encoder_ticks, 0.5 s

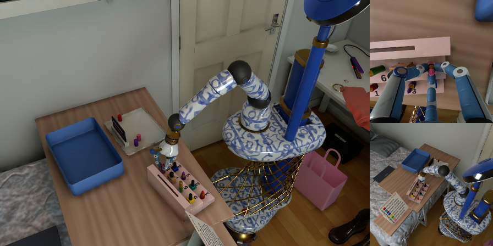R joints -35 35 -27 104 33 31 91, 576 138 99, 28 9 -96, -19 -97 -14, 13, tips 0 -14 146, 13 7 146, -12 7 146. Torso joints 522. Base. Camera 796 1110 1326, -22 -69 -69, -95 30 2
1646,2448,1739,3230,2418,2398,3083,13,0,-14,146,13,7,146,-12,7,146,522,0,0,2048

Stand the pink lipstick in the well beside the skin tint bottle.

1653,2457,1749,3233,2427,2384,3074,0,0,-4,141,0,-2,138,1,1,139,522,0,0,2048
